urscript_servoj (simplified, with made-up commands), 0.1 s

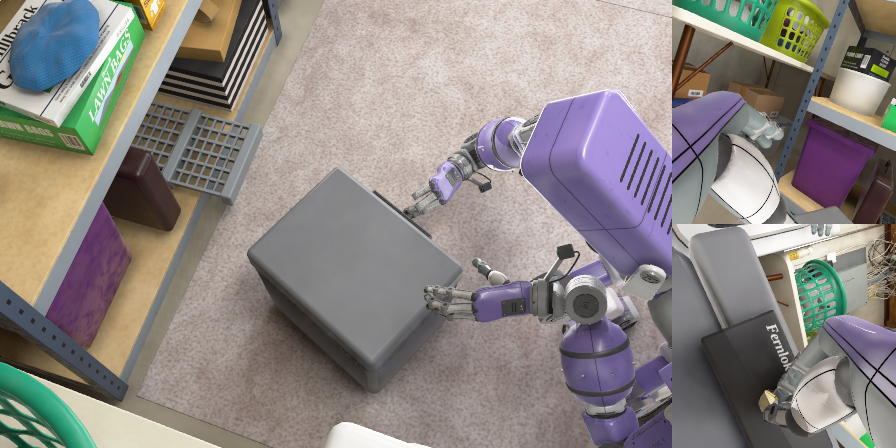R joints 25 33 4 32 -5 93 2, 336 -450 279, 91 -2 -41, 35 56 75, 0, tips 19 38 125, 19 55 125, 6 50 124, -10 43 56. L joints 68 11 -86 137 -42 -81 108, 399 -170 586, 35 -80 -48, -93 -22 -30, 96, tips 15 12 123, 21 -106 124, 4 -106 125, -13 -107 122. Torso joints 22. Camera 722 249 1902, -12 -42 -90, -91 41 -7
right: servoj([0.4440, 0.5841, 0.0764, 0.5520, -0.0786, 1.6240, 0.0303])
right: rq_move(255)
right: set_thumb([0.019, 0.038, 0.125])
right: set_index([0.019, 0.055, 0.125])
right: set_middle([0.006, 0.050, 0.124])
right: set_ring([-0.010, 0.043, 0.056])
left: servoj([1.1914, 0.1852, -1.4942, 2.3887, -0.7365, -1.4074, 1.8904])
left: rq_move(0)
left: set_thumb([0.015, 0.012, 0.123])
left: set_index([0.021, -0.106, 0.124])
left: set_middle([0.004, -0.106, 0.125])
left: set_ring([-0.013, -0.107, 0.122])
set_torso([0.022])

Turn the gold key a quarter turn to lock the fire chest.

right: servoj([0.4317, 0.6142, 0.0673, 0.5761, -0.1391, 1.6102, -0.1082])
right: set_thumb([0.014, 0.077, 0.103])
right: set_index([0.019, 0.035, 0.117])
right: set_middle([0.005, 0.042, 0.120])
